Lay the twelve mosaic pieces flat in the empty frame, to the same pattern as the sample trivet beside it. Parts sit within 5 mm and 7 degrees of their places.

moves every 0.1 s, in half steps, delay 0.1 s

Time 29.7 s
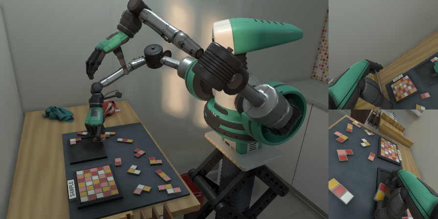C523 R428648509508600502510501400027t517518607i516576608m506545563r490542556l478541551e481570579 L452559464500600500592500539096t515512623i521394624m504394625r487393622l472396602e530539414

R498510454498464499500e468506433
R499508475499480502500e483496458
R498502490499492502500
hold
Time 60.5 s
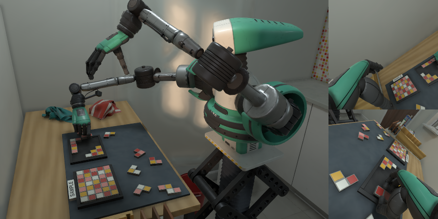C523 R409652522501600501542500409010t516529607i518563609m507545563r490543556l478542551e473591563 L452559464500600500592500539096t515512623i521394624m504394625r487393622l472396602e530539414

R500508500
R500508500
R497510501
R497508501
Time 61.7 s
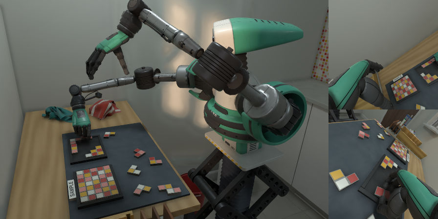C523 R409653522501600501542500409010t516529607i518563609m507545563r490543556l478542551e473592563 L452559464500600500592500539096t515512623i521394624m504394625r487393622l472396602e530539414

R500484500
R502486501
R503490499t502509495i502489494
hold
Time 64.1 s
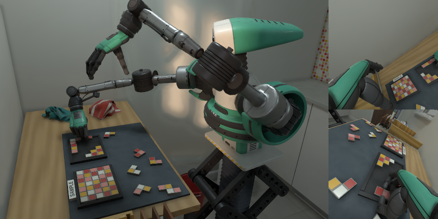C523 R408654522515599505527501404010t517529607i519563609m507545563r490543556l478542551e471593556 L452559464500600500592500539096t515512623i521394624m504394625r487393622l472396602e530539414

R500480500
R500482500
R500488500
hold
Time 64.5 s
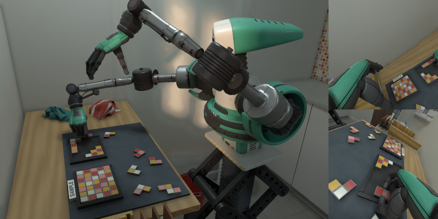C523 R408651522515599505527501404010t517529607i519563609m507545563r490543556l478542551e471592557 L452559464500600500592500539096t515512623i521394624m504394625r487393622l472396602e530539414

Rt502508496
hold
hold
R500500500501498498500
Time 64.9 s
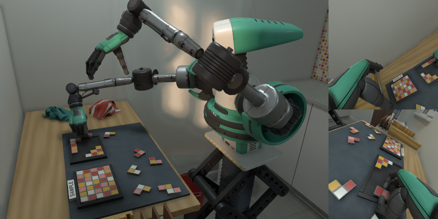C523 R408651523515599505527501404010t518529607i519563609m507545563r490543556l478542551e471592557 L452559464500600500592500539096t515512623i521394624m504394625r487393622l472396602e530539414

R500500500502496492500
R501498498504494487500
R504496496504494488500
hold
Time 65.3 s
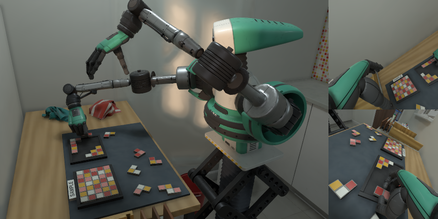C523 R408651523520598507530500404010t519529607i519563609m507545563r490543556l478542551e469592548 L452559464500600500592500539096t515512623i521394624m504394625r487393622l472396602e530539414

hold
hold
hold
R500500500
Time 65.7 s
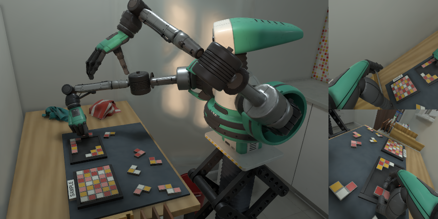C523 R409650522521597507531500405010t519529607i519563609m507545563r490543556l478542551e468592542 L452559464500600500592500539096t515512623i521394624m504394625r487393622l472396602e530539414

hold
hold
R502498501e500500487
Re500500482
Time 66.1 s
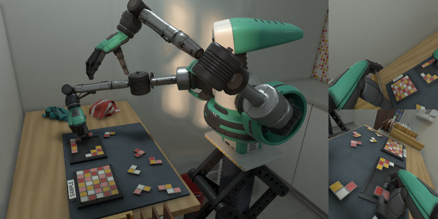C523 R409651522521597507531500405010t519529607i519563609m507545563r490543556l478542551e468592541 L452559464500600500592500539096t515512623i521394624m504394625r487393622l472396602e530539414

R503498499
hold
hold
hold
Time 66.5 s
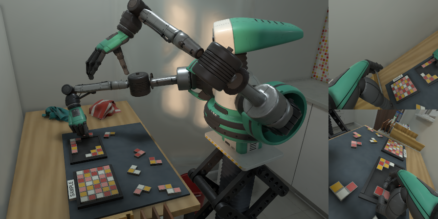C523 R409650522522597507531500405010t519529607i519563609m507545563r490543556l478542551e468592538 L452559464500600500592500539096t515512623i521394624m504394625r487393622l472396602e530539414

R500500500500500500500
hold
R502498501
R503498499501498498500
hold
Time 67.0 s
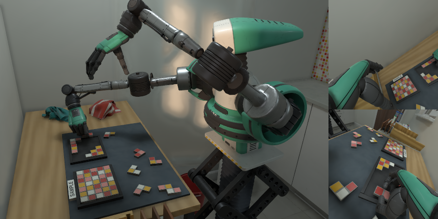C523 R409651522522597507531500405010t519529607i519563609m507545563r490543556l478542551e468592539 L452559464500600500592500539096t515512623i521394624m504394625r487393622l472396602e530539414

hold
hold
R499500502498498504500e498500535
R500502500496494509500e505498580
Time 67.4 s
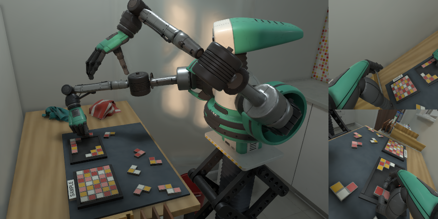C523 R409650522522597508531501405010t519529607i519563609m507545563r490543556l478542551e468592539 L452559464500600500592500539096t515512623i521394624m504394625r487393622l472396602e530539414

R504502502494490513500
R506502501494488513500
R503500499494488513500
R501504498
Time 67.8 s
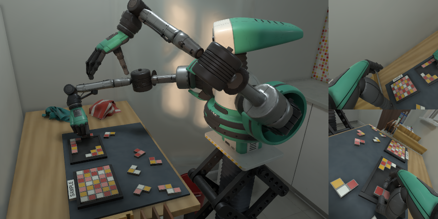C523 R409651522515599506537500407010t519529607i519563609m507545563r490543556l478542551e470592553 L452559464500600500592500539096t515512623i521394624m504394625r487393622l472396602e530539414

R501510498498496504500
R500512500
R500510500
R502510501t499509496i501489494
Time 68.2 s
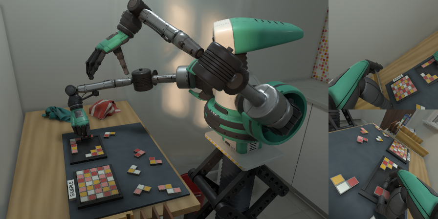C523 R409653522511599505541500409010t519529607i519563609m507545563r490543556l478542551e470592555 L452559464500600500592500539096t515512623i521394624m504394625r487393622l472396602e530539414

R502508501
R500506500
R500504500
hold
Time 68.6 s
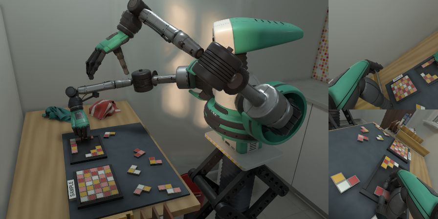C523 R409654522511599505540500409010t518529607i518563609m507545563r490543556l478542551e470593555 L452559464500600500592500539096t515512623i521394624m504394625r487393622l472396602e530539414

hold
hold
R500500500
R498500499500502500500
R496500498
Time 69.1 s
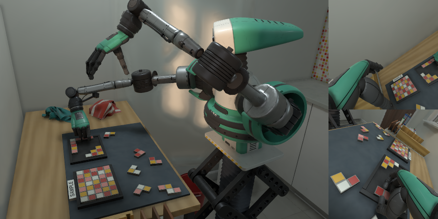C523 R409655522511599505540500409010t517529607i518563609m507545563r490543556l478542551e470593554 L452559464500600500592500539096t515512623i521394624m504394625r487393622l472396602e530539414

R494498499500502500500
hold
hold
hold
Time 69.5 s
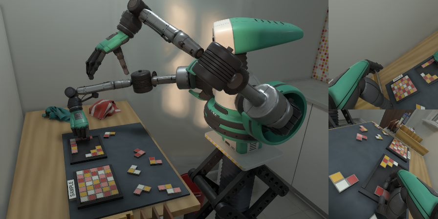C523 R408655522511599505539500408010t517529608i518563609m507545563r490543556l478542551e470593552 L452559464500600500592500539096t515512623i521394624m504394625r487393622l472396602e530539414

Rt500506497i500493497
R500498500t500501500i500499500
R500496500t500499500i500501500
R500492500t500498500i501502500
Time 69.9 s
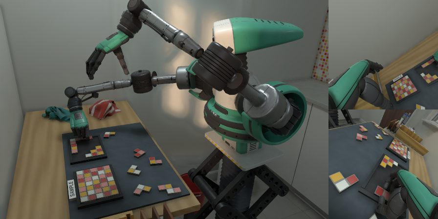C523 R408655522511599505539500408010t517529608i518563609m507545563r490543556l478542551e470593552 L452559464500600500592500539096t515512623i521394624m504394625r487393622l472396602e530539414

R500486500498500504500t500497500i500503500
R501480503496504507500t499494500i499507499m500499504r500498503l500499501
R493478519495518511500t500496499m500499506r500497504l501498505
R481480538495538511500m500500506r500498506l500499504
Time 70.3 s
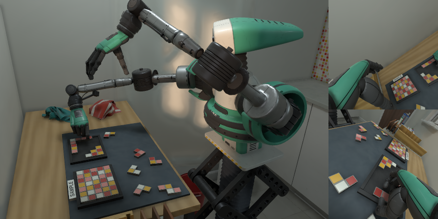C523 R408652522508600503538500407017t517524608i518568608m507544565r490542558l478541552e471592556 L452559464500600500592500539096t515512623i521394624m504394625r487393622l472396602e530539414

R467496557496560512500m500500506r500500504l500499503
R458512566498570513500m500500505r500500503l500500502
R464526558500562509500m500499504r500500502
R475530541500544504500m500500503r500500502l501500502
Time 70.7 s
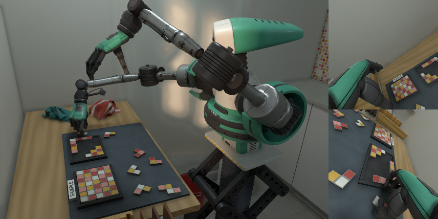C523 R401652533501600500498500400019t517523607i517570608m507544572r490540563l478540556e477592573 L452559464500600500592500539096t515512623i521394624m504394625r487393622l472396602e530539414

R488522521499524502500r500500502
Rr500500502l500500502
hold
Rr500500501l500500501
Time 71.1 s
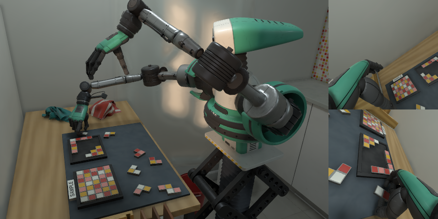C523 R399655537500600500483500401019t517523607i517571608m507544574r490540565l478540558e480593577 L452559464500600500592500539096t515512623i521394624m504394625r487393622l472396602e530539414

hold
hold
R501504498t500503500i500497500
R499510497t500505500i500495500
Ri500495500
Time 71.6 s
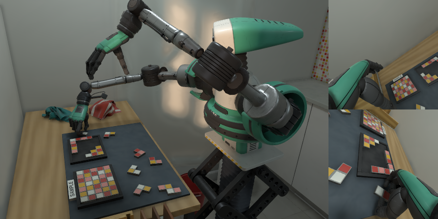C523 R399656537500600500483500401017t517524607i517569608m507544574r490540566l478540559e480593577 L452559464500600500592500539096t515512623i521394624m504394625r487393622l472396602e530539414

Ri500495500
Rt500502500i500495500
Ri500495500
Rt501502500i501495500
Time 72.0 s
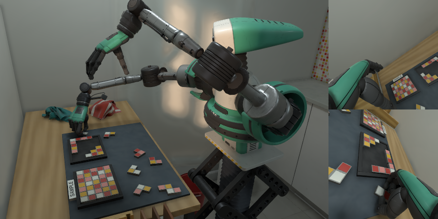C523 R399657537500600500483500401010t517528607i518563608m507544574r490540566l478540559e480593577 L452559464500600500592500539096t515512623i521394624m504394625r487393622l472396602e530539414

Rt500501498i500497498m500500499
R502500501501500498500t500505497i501494496m500500497r500500497l501500498
Rt501509496i502492495
Rm500500497r500500497l501501497
R500492500t501510496i502489495m500500497r500500497
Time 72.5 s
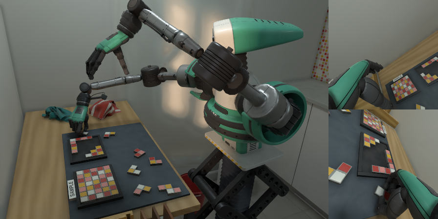C523 R399657537500600500483500401010t518529607i518563608m507544572r490540564l479540557e479593576 L452559464500600500592500539096t515512623i521394624m504394625r487393622l472396602e530539414

R500482500m500500497l500500498
R503470495500506500500m500500497r500500497l500500498
R512466486500516500500
R523468476500528500500t500510495m500500497r500501497l500501498
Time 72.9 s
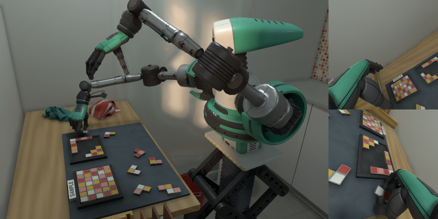C523 R399654537500600500482500402010t518529607i518563608m507544568r490540561l479540555e480592577 L452559464500600500592500539096t515512623i521394624m504394625r487393622l472396602e530539414

R537474462500542500500e541472558
R546482451500554500500m500500497r500501497l500501498
R554488444498564499500
R556494441498568499500m500501498r500501498l500501498
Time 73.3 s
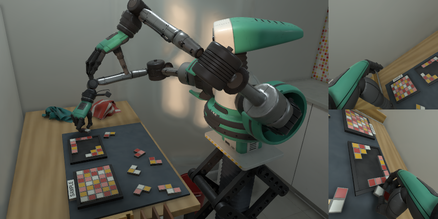C523 R405648530501600500457501410010t518529607i518563608m507544565r490541558l478541553e487587588 L452559464500600500592500539096t515512623i521394624m504394625r487393622l472396602e530539414

R555498438497568501500
R554502440497564501500
R548506448499556502500
R537508456500548500500
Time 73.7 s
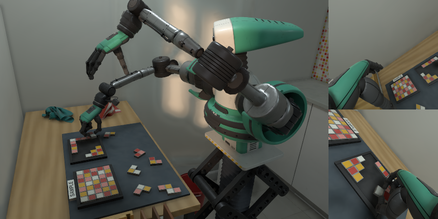C523 R417648518501600499422500438010t518529607i518563608m507545563r490542556l478542551e493585593 L452559464500600500592500539096t515512623i521394624m504394625r487393622l472396602e530539414

R527512469500536500500
R516510481500522500500
R509506491500510500500
R502502496500504500500
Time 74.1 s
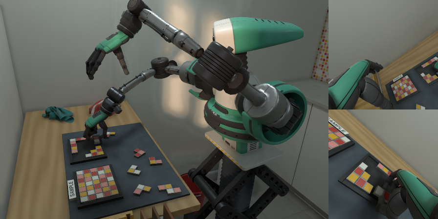C523 R423650511501600499409500460010t518529607i518563608m507545563r490542556l478542551e491587592 L452559464500600500592500539096t515512623i521394624m504394625r487393622l472396602e530539414

R500500500
hold
hold
R502502501500498500500
R502506501500496500500
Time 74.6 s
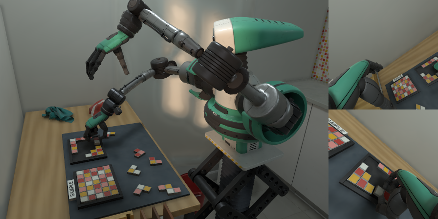C523 R423651511501600499408500461010t518529607i518563608m507545563r490542556l478542551e491587591 L452559464500600500592500539096t515512623i521394624m504394625r487393622l472396602e530539414

R502510501500496500500
R502512501
R502512501
R503512499
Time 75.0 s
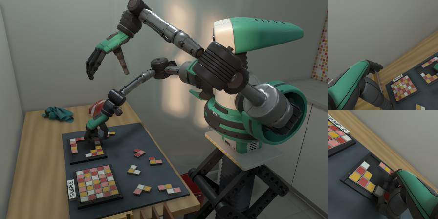C523 R423653511501600499409500459010t518529607i518563608m507545563r490542556l478542551e491587591 L452559464500600500592500539096t515512623i521394624m504394625r487393622l472396602e530539414

R501508498
R501504498
hold
hold
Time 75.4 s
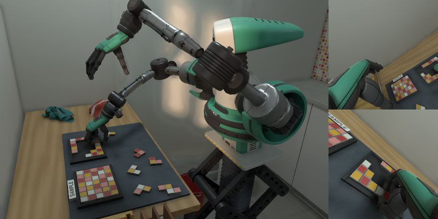C523 R423655511501600499409500459010t518529607i518563608m507545563r490542556l478542551e490588591 L452559464500600500592500539096t515512623i521394624m504394625r487393622l472396602e530539414

R500498500502500501500t499508496i501492496r500501500
R500496500t500503499i501497499
R500494500502500501500t500499500i500501500r500499500
R500492500t500498500r500499500
R500486500t500497500i499503500
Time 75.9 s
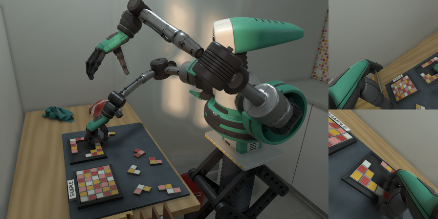C523 R423654511500600500409500459010t518529608i518563608m507545563r490542556l478542551e490588591 L452559464500600500592500539096t515512623i521394624m504394625r487393622l472396602e530539414

R504480497t499495500i499506500m500499503r500499502l500499502
R511478487500504500500t499491500i499511499m500499507r500499504l500499503
R522480473500508500500t498488503i498514502m500498507r500499507l501498506
R538482454500514500500t497488505i498513505m500500506l500499503e480496481
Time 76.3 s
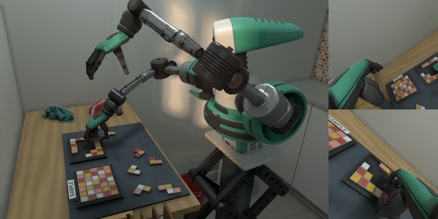C523 R424651510500600500408500460019t517523607i517569608m507544566r490541558l478541552e490587591 L452559464500600500592500539096t515512623i521394624m504394625r487393622l472396602e530539414

R551484438500518500500t498493504m500500504r500499503l501498504e469498467
R562490424500522500500m500500503r500500502l501499503e460504454
R569492414499524502500r500500502l501499503e454510439
R575496412499526502500e449514423
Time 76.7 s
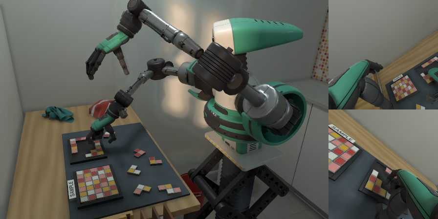C523 R433648498500600500404500471036t515512612i515582613m507543573r491540563l479539558e485587586 L452559464500600500592500539096t515512623i521394624m504394625r487393622l472396602e530539414

R576498410500526500500r500500502l500500501e448516412
R573500411500526500500e450518397
R573498411500526500500e457518389
R575500412500526500500e465520382
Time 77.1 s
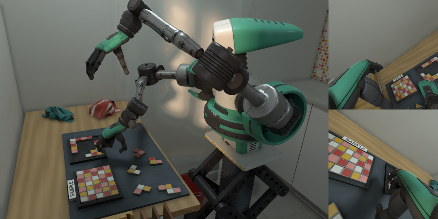C523 R448648481500600500401500489036t515512612i515582613m507543574r491540566l479539559e475590569 L452559464500600500592500539096t515512623i521394624m504394625r487393622l472396602e530539414

R576500410500526500500e475522374
R575500412500526500500e487522369
R573500411500526500500e495508366
R575504412500526500500e504486366
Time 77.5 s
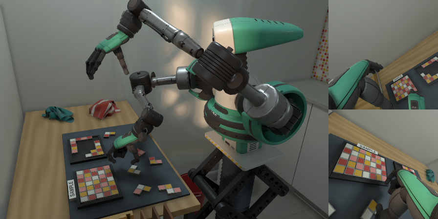C523 R462648463500600500400500507036t515512612i515582613m507543574r491540566l479539559e469594544 L452559464500600500592500539096t515512623i521394624m504394625r487393622l472396602e530539414

R572508413500524500500e515466367
R565514423500522500500e523462382
R553522437498518499500e526468403
R537528456498512499500e524490434
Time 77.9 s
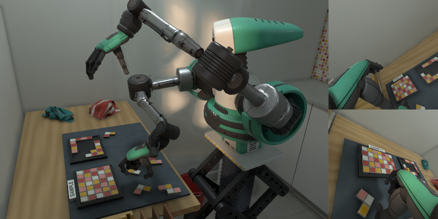C523 R476650446500600500403499524036t515512612i515582613m507543574r491540566l479539559e471590518 L452559464500600500592500539096t515512623i521394624m504394625r487393622l472396602e530539414

R522528473500508500500
R511520487500504500500
hold
hold
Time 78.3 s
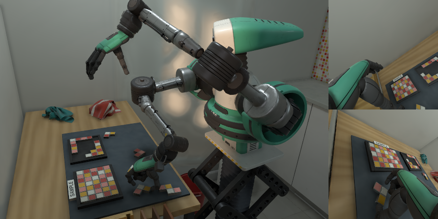C523 R481655439500600501405499531036t515512612i515582613m507543574r491540566l479539559e475589508 L452559464500600500592500539096t515512623i521394624m504394625r487393622l472396602e530539414

R500498500
hold
R500504500t501505494i501495494
R498514499
R498516499i501496496
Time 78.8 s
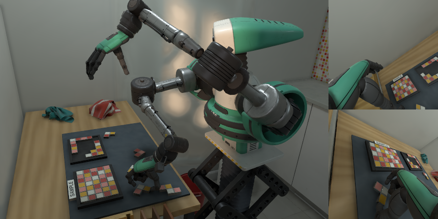C523 R481656439500600500405500531031t515515609i516579610m507543574r491540566l479539559e475590508 L452559464500600500592500539096t515512623i521394624m504394625r487393622l472396602e530539414

Rt501504498i501496499
Rt501505500i501495500
Rt501505500i501495500
Rt500502499i500497499
Rt500506499i501494498m500500498r500500498l500500498
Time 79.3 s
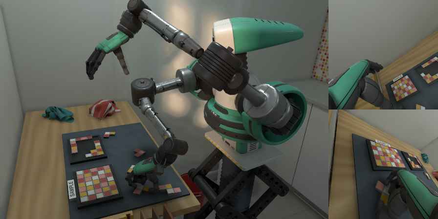C523 R481657439500600500405500531027t516518607i517576608m507543574r491540566l479539559e475591507 L452559464500600500592500539096t515512623i521394624m504394625r487393622l472396602e530539414

Rt500510497i501490496m500500497r500500497
R500498500m500500497l501500497
R500486500i501489496m500500497r500500497
R498474504498498499500m500500497r500500497l501501497
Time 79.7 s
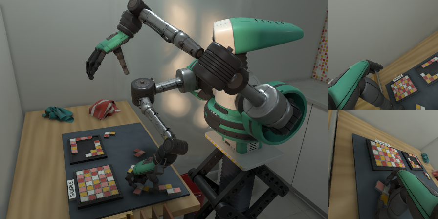C523 R481657439500600500405500531026t517518607i516576608m507543571r491540564l479539557e475591507 L452559464500600500592500539096t515512623i521394624m504394625r487393622l472396602e530539414

R488468510497490501500m500500497
R474468521495476502500m500500497r499500497l500500498
R454472535493458501500m500500497r499500497l500500498
R438478549494444499500e464460623
